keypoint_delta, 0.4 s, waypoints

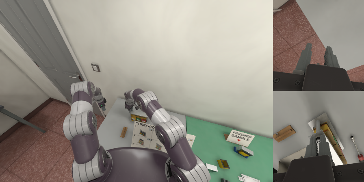R -55 747 475, 0 100 0, 56 0 83, 9. L -314 734 491, 0 100 0, 51 0 -86, 31. Base. Camera 905, 0 71 70, 100 0 0

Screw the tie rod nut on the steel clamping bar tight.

R500500501496500522504500478 L500500500 B500500500
